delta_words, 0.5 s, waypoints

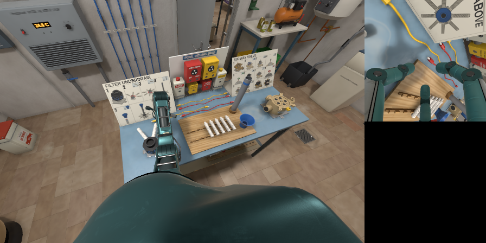R -82 667 522, 31 81 49, 71 -54 46, 44, tips 0 -30 152, 26 15 153, -27 15 152. Base. Head -26 55. Camera 1639, 0 82 57, 100 0 0

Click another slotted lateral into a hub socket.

R right 106 down 21 away 7 tipnear 2 ccw 29 tipright 19 close 1t500499501i500500500m500500500 B500500500
